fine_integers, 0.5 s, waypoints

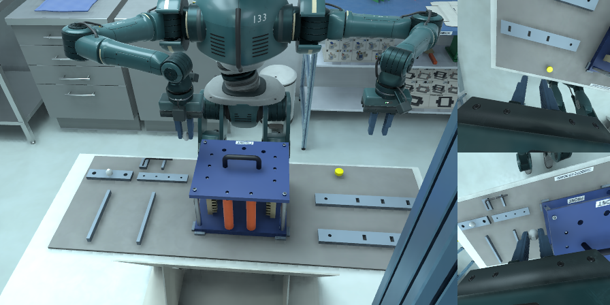R 399 -130 208, 0 -1 -100, 0 100 -1, 19. L 357 395 209, 0 0 -100, -1 -100 0, 26. Base. Camera 1233 100 901, -74 -10 -67, -10 99 -4
39940,-13011,20751,16,31400,-151,1864,35689,39497,20885,-31411,105,-34,2550,0,0,0

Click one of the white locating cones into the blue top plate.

41033,4265,21015,16,31398,-74,43,35696,39511,20887,-31425,105,-36,2550,-15,5,0
